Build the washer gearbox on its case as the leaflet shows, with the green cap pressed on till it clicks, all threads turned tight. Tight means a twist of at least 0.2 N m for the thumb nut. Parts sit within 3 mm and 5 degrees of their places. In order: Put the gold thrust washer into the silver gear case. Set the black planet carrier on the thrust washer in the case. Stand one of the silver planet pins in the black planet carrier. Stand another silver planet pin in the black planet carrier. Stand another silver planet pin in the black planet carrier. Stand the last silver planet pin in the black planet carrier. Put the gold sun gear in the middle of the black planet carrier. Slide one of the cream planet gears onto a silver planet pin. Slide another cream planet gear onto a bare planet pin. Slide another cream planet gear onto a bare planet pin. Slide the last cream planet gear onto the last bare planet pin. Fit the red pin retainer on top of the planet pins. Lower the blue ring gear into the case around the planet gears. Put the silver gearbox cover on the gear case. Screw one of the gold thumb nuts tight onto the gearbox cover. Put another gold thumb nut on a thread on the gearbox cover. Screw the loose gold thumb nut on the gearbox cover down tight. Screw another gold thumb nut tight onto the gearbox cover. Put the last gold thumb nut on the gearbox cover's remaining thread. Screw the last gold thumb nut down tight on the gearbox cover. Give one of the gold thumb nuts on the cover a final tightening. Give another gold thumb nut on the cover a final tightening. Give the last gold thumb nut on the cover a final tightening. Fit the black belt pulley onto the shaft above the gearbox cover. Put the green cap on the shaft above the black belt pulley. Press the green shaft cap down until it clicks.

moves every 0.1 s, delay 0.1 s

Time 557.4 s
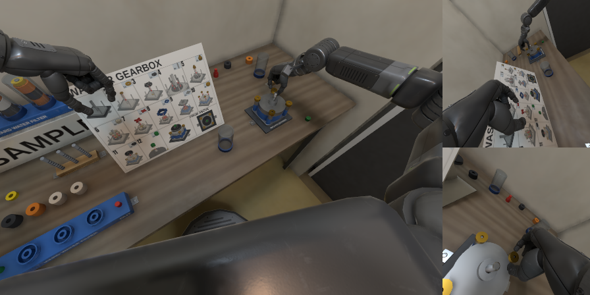C560 R555622392500600500448500585016t515525625i515569625m506543574r490540566l479540559e613560309 L435568317500600500434500425021t515479625i515428626m506457574r490460566l479461560e367541245 E488559

Rt500505500i500496500
Rt500500499i500495500
Ri500498500
Rt502517495i503486496m500500499r500500499l501500499
Rt504534486i506470486m500500497r500500497l501500497
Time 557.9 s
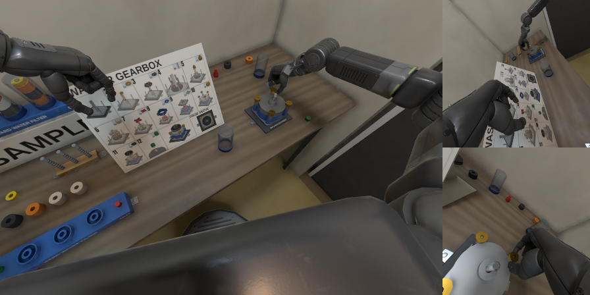C560 R555622392500600500448500585010t515529625i515565626m507543574r490540566l478539560e613560309 L435568317500600500434500425021t515479625i515428626m506457574r490460566l479461560e367541245 E488559

Rt506546476i508459476
Rm500500497r500500497l501500497
Rm500500497r500500497
Rm500500497r500500497l501500498
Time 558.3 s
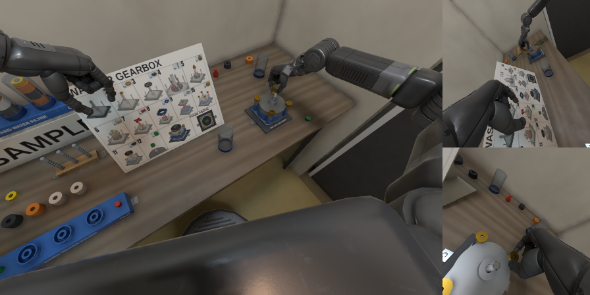C560 R555622392500600500448500586006t515532624i516563625m507543571r490540563l479539557e613560309 L435568317500600500434500425021t515479625i515428626m506457574r490460566l479461560e367541245 E488559

Ri508459476m500500497r500500497l500500498
hold
Rm500500497r500501497l500501498
hold
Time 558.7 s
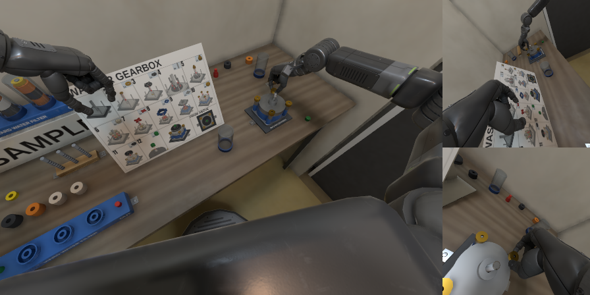C560 R555622392500600500448500586006t515532624i516563625m507544567r490540559l479539554e613560309 L435568317500600500434500425021t515479625i515428626m506457574r490460566l479461560e367541245 E488559

Rm500500497l500501498
hold
R499499500500503500500m500501498r499501499l500501499
R499499499500510500500
R499499499500517500500
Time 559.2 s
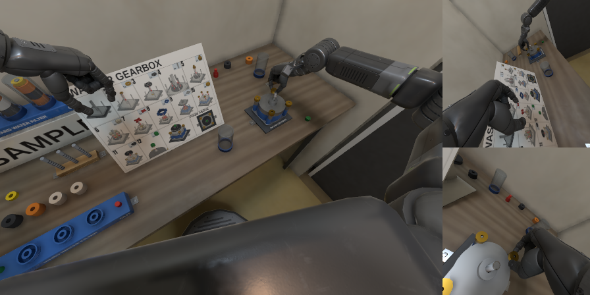C560 R555622392500600500449500586006t515532624i516563625m507544563r490541557l479541552e613560309 L435568317500600500434500425021t515479625i515428626m506457574r490460566l479461560e366541246 E488559

R499499500500521500500t508543476r500501499l500501499
R500499500500522500500
R500499500500521500500
R500499500500518500500e496499504
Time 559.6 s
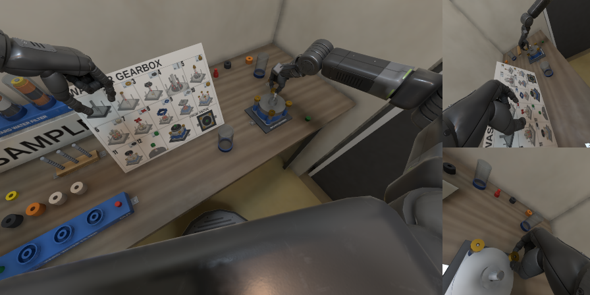C560 R555622391500600500471500596006t510533624i516563625m507545563r490542556l478542551e613560310 L435568317500600500434500425021t515479625i515428626m506457574r490460566l479461560e367541246 E488559

R501498501500511500500t514543476r500501500
hold
Rt517543475
hold
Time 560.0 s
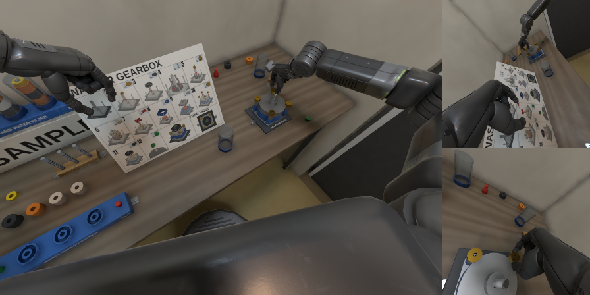C560 R554622392500600500487500599006t507533623i517562625m507545563r490543556l478542550e612560311 L435568317500600500434500425021t515479625i515428626m506457574r490460566l479461560e367541246 E488559

R501498500500501499500t518544475i507461477
R501498500500507500500
R501498500500515500500
R501498500500520500500t519544475
R501498500500521499500
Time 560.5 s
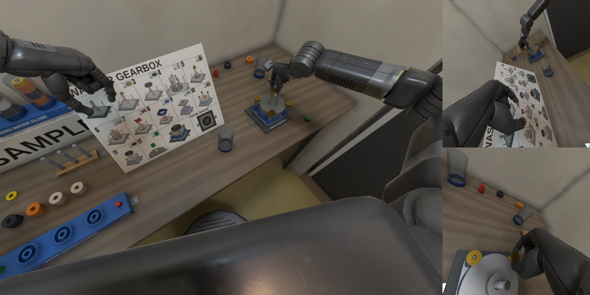C560 R554622392499600500495500600006t508533623i517563625m507545563r490543556l478542550e611561311 L435568317500600500434500425021t515479625i515428626m506457574r490460566l479461560e367541245 E488559

R501498500500516499500t520544474
hold
Rt521544474
hold
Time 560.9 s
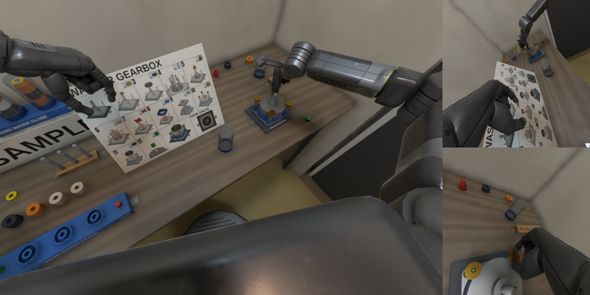C560 R554622392500600500514500599006t507533623i517562625m507545563r490543556l478542550e609562313 L435568317500600500434500425021t515479625i515428626m506457574r490460566l479461560e367541245 E488559

Rt522544473
R501498500500503500500
R501498500500509500500
R501498500500511500500
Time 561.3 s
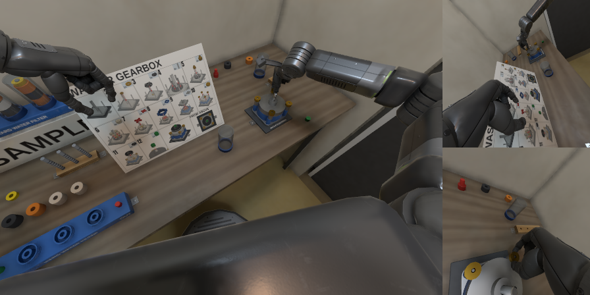C560 R554622392500600500515500599006t508533623i517563625m507545563r490543556l478542550e608562314 L435568317500600500434500425021t515479625i515428626m506457574r490460566l479461560e367541245 E488559

R500498500500509500500
hold
hold
hold
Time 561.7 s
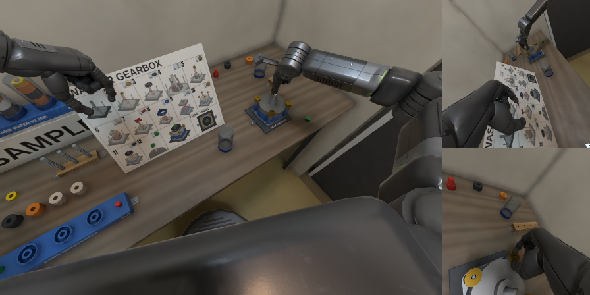C560 R554622392500600500525500597006t509532624i517562625m507545563r490543556l478542550e607562315 L435568317500600500434500425021t515479625i515428626m506457574r490460566l479461560e367541245 E488559

R501498500t514527490i503476490
R502498500t501503500i500498500
Rt499499500i496502500
R498499500t498499499i495503500
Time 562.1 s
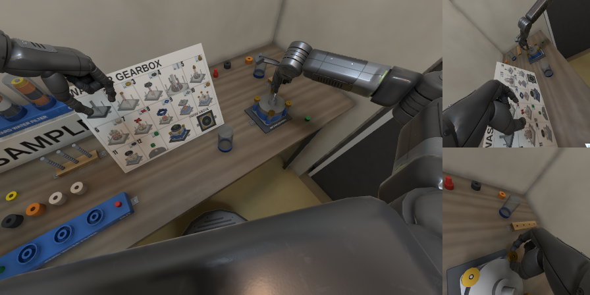C560 R555622392500600500526500597008t510531624i522563626m507545563r490543556l478542550e607562315 L435568317500600500434500425021t515479625i515428626m506457574r490460566l479461560e366541246 E488559

Rt500499499i499502499
R500498498t501499500i499502500
R500490498t503491500i498508500m500499504r500499502l500499501
R500481499t506490500i498508500m500499506r500499504l501498505e502490500
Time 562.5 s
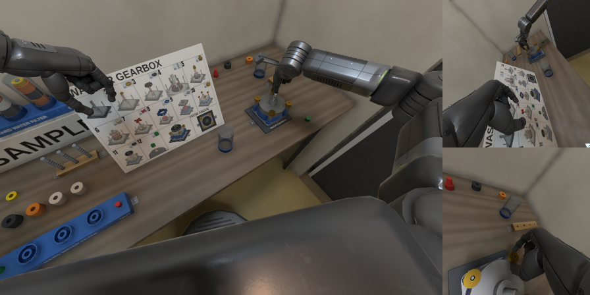C560 R555622392500600500526500597012t508528624i518566625m507545563r490543556l478542550e607562315 L435568317500600500434500425021t515479625i515428626m506457574r490460566l479461560e367541245 E488559

R500471499t505494500i498505500m500500506r500497505l500498504e503485500
R500466498500499500500t503499500i499500500m499500506r500498506l501499506
R502466495500495500500i499499500m499500505r500500504
R506473491500490500500t501501500m500500504r500501503l501500504
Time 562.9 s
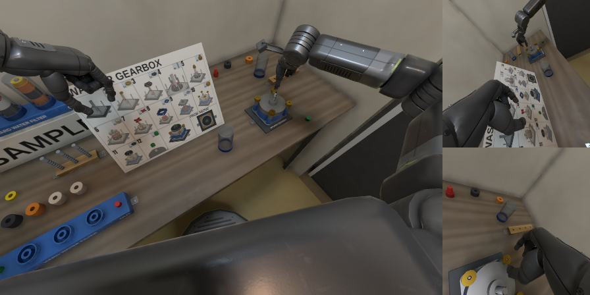C560 R555611391500600500525500597022t514520624i516572625m506544571r490540563l479539557e608557314 L435568317500600500434500425021t515479625i515428626m506457574r490460566l479461560e367541245 E488559

R511488483500482500500r500500502l500500502
R515502477500476500500
R518510472500471500500r500499501
R519512471500469500500r500500501
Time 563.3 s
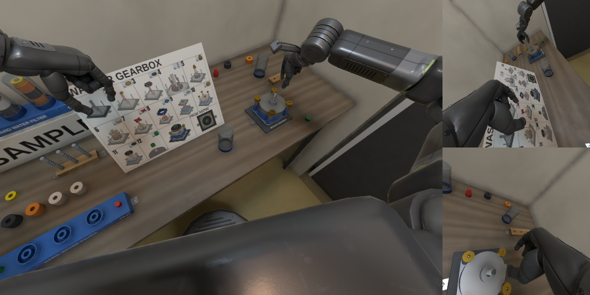C560 R559607385500600500501500600022t515521624i515572625m506544574r490540565l478539559e615555308 L435568317500600500434500425021t515479625i515428626m506457574r490460566l479461560e367541245 E488559

R518512472500470500500
R515512476500474501500
R511513482500481501500
R507515488500487500500
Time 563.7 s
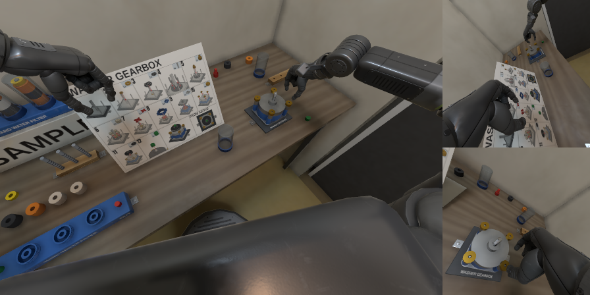C560 R565612376500600500465500594022t515521624i515572625m506544574r490540566l478540559e625555295 L435568317500600500434500425021t515479625i515428626m506457574r490460566l479461560e366541246 E488559

R503511494500493500500
R501505498
hold
hold
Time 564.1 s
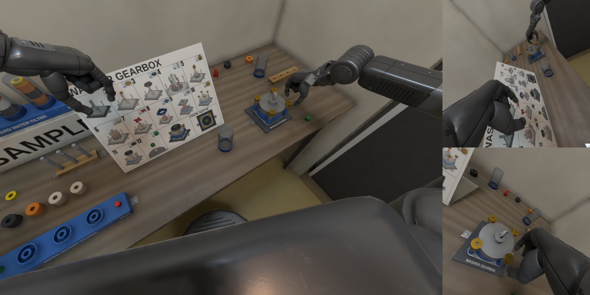C560 R567616373500600500457500590022t515521624i515572625m506544574r490540566l478540559e627555291 L435568317500600500434500425021t515479625i515428626m506457574r490460566l479461560e367541246 E488559

R499503499t500501500i500499500
R499507499t500503500i500497500
R499511499t502516497i502484497m500500498r500500498l500500498
R499511499t500500501i500499500m500500501r499500500l500499500
R499510499t501511498i501489498m500500499r500500499l501500499
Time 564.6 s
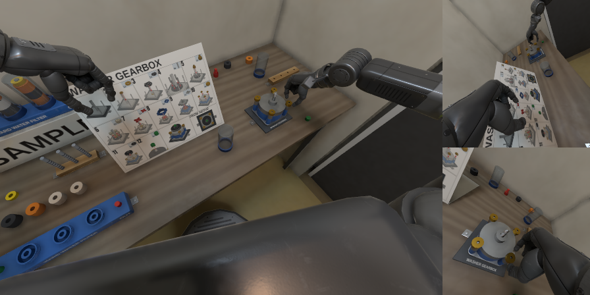C560 R567618373500600500457500590013t515527623i516566625m507544573r490540566l478540559e626556292 L435568317500600500434500425021t515479625i515428626m506457574r490460566l479461560e367541246 E488559

R500506499t499494502i498508502m500500501r500500501l501500501
R500504499i499507501
Rt499494501i499507501l500500501
Ri500502500
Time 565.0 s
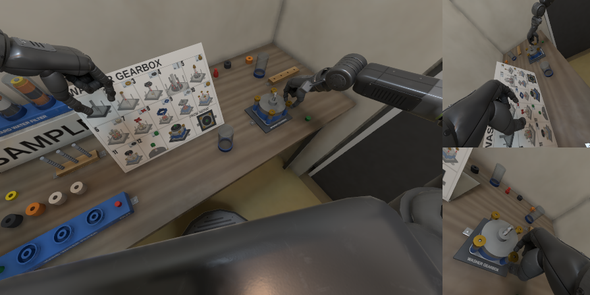C560 R567621373500600500457500590015t515526624i515569625m507544574r490540566l479539559e626557292 L435568317500600500434500425021t515479625i515428626m506457574r490460566l479461560e367541246 E488559

R500499500t500499500i500499500
hold
Rt500507500i500494500
Rt500506500
R500499500500500499500t500506500i500494500
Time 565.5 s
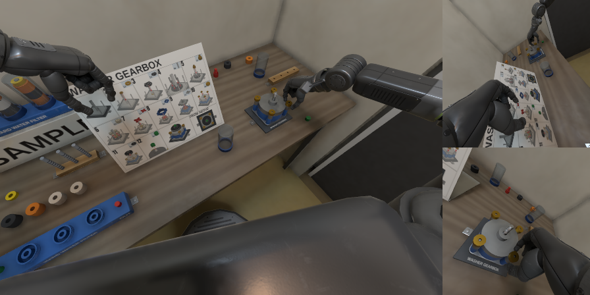C560 R567622373500600500457500590018t515524625i515570626m507544574r490540566l479539560e626557292 L435568317500600500434500425021t515479625i515428626m506457574r490460566l479461560e367541246 E488559

Rt500505500
R500499500500505500500t501506498i501492498r500500499l500500499
R500499500500514500500t501513496i502486496m500500497r500500497l500500497
R500499500500522500500t502518493i503481493
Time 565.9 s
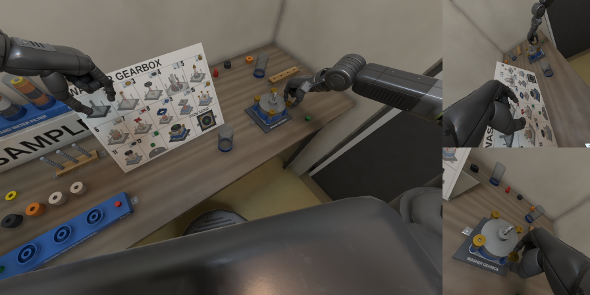C560 R567622373500600500457500590010t515529625i515566626m507544574r490540566l479539560e626557292 L435568317500600500434500425021t515479625i515428626m506457574r490460566l479461560e367541246 E488559

R499499500500526500500m500500497r500500497l501501497e496499507
R499498500500527500500t503519494i503481494m500500497r500500497
R500498499500527500500i503482494m500500497r500500497l501501498
R500498499500522500500m500500497r500500497l500500498
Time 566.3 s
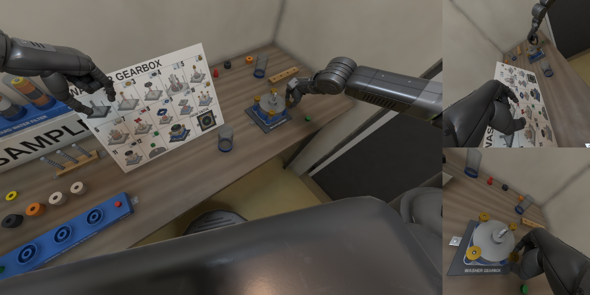C560 R567622373500600500488500599008t514530624i515563625m507544570r490540562l479540556e625557294 L435568317500600500434500425021t515479625i515428626m506457574r490460566l479461560e367541246 E488559

hold
Rt505519494m500500497r500501497l500500498
hold
Rt506519494m500500497l500501498
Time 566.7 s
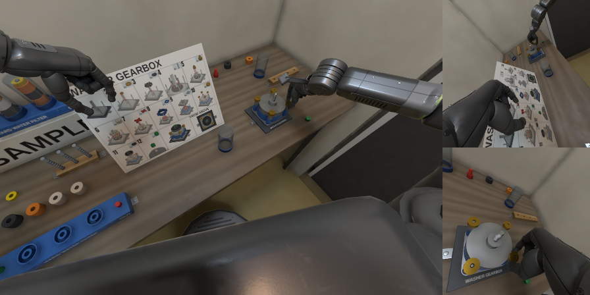C560 R567622373500600500507500600008t513531624i516563625m507544567r490540559l479540553e623558297 L435568317500600500434500425021t515479625i515428626m506457574r490460566l479461560e367541245 E488559

Rt504515496i501487496
Rt501505499i500495499m500500501l500500501
Rt500499500i500501500r500500501
Rt500499500
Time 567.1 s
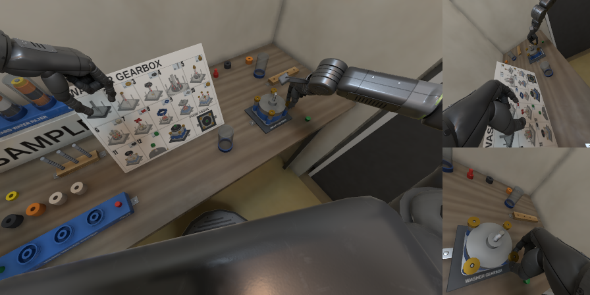C560 R567622373500600500507500600008t513530624i516563625m507544564r490541557l478541552e623558297 L435568317500600500434500425021t515479625i515428626m506457574r490460566l479461560e367541245 E488559

R500499499500499500500t500498500i500501500
R500499499500489500500t500498500i500502500
R500499499500480500500t500496500i500504500
R500499500501482500500t500497500
Rt501498500m500500503r500500502l501499502
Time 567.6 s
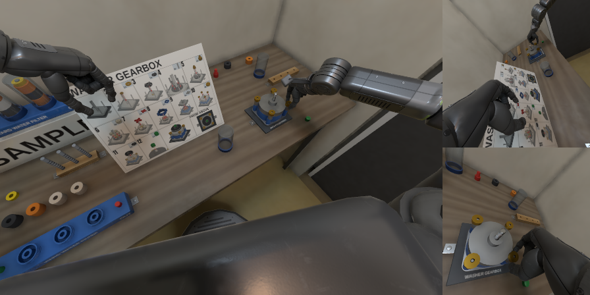C560 R567622373500600499495501600014t512527624i516567626m507544566r490541558l478541553e625558295 L435568317500600500434500425021t515479625i515428626m506457574r490460566l479461560e367541245 E488559

Rt502499500m500500506r500500504l501499504
Rm499500506l500499504
Ri499500500m499500505r500500503l500499504
R500499499t501505500i499495500r500499504
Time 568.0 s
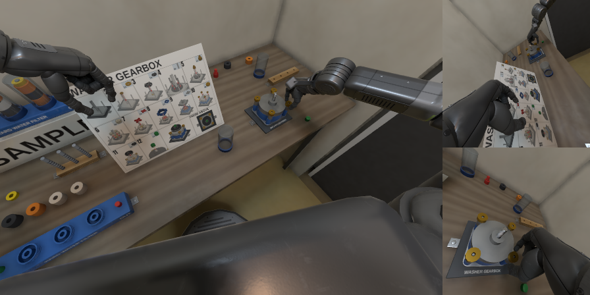C560 R567622374500600500487500599017t514525624i516569626m507544570r490541561l479540556e625557294 L435568317500600500434500425021t515479625i515428626m506457574r490460566l479461560e366541246 E488559

Rm500500502l500500502
R500499499499500500500t501505500i500494500
Rt501504500i501493500
Rt501507498i502490497
